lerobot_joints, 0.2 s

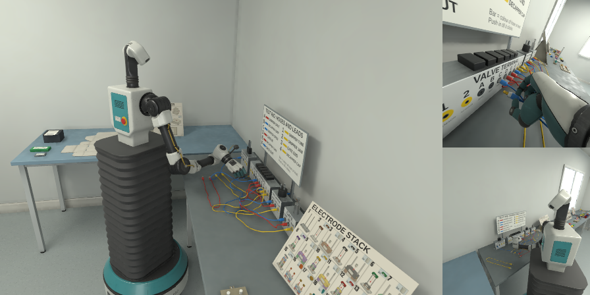R joints 1 18 86 -42 -92 121, 359 -515 53, 21 -45 -87, -43 -84 33, 0, tips 19 37 106, 19 58 108, 7 45 62, -10 43 56, -22 42 51. Torso joints 418. Base. Camera -939 -1302 846, 75 56 -37, 61 -79 4
{"j1.pos": 1.1, "j2.pos": 18.3, "j3.pos": 85.5, "j4.pos": -42.0, "j5.pos": -92.0, "j6.pos": 120.7, "grip.pos": 0, "thumb_x.pos": 18.8, "thumb_y.pos": 37.0, "thumb_z.pos": 105.7, "index_x.pos": 18.6, "index_y.pos": 58.5, "index_z.pos": 107.8, "middle_x.pos": 6.6, "middle_y.pos": 45.0, "middle_z.pos": 62.3, "ring_x.pos": -10.1, "ring_y.pos": 43.3, "ring_z.pos": 55.7, "little_x.pos": -22.2, "little_y.pos": 42.0, "little_z.pos": 50.7, "t1.pos": 418.5, "forward.pos": 0.0, "left.pos": 0.0, "turn_left.pos": 0.0}

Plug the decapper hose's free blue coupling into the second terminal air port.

{"j1.pos": 8.5, "j2.pos": 17.1, "j3.pos": 74.0, "j4.pos": -44.2, "j5.pos": -94.5, "j6.pos": 126.0, "grip.pos": 0, "thumb_x.pos": 20.1, "thumb_y.pos": 56.1, "thumb_z.pos": 93.4, "index_x.pos": 22.7, "index_y.pos": 37.7, "index_z.pos": 93.5, "middle_x.pos": 6.6, "middle_y.pos": 44.2, "middle_z.pos": 63.1, "ring_x.pos": -10.3, "ring_y.pos": 43.6, "ring_z.pos": 55.6, "little_x.pos": -21.9, "little_y.pos": 42.1, "little_z.pos": 50.6, "t1.pos": 418.5, "forward.pos": -0.1, "left.pos": -0.1, "turn_left.pos": 0.0}
